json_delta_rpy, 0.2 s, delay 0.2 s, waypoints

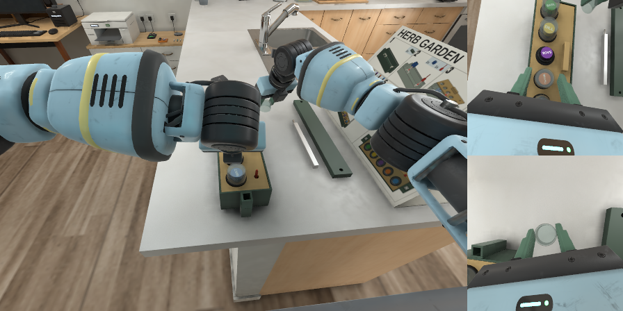R 765 -175 966, 45 14 -88, 28 -96 -1, 41. L 499 -39 1028, 59 -7 -80, -10 -99 1, 52. Base. Head -6 47. Camera 179 -8 1343, 68 -7 -73, -10 -100 0

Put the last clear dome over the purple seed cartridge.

{"right": {"position": {"x": -33.5, "y": 23.0, "z": 82.8}, "rotation": {"roll": 0.3, "pitch": 0.1, "yaw": -0.4}, "grip": 0.28}, "left": {"position": {"x": -27.6, "y": 50.4, "z": 36.2}, "rotation": {"roll": 1.1, "pitch": 11.5, "yaw": 0.0}}, "base": {"forward": 0.1, "left": 0.3, "turn_left": 0.0}}
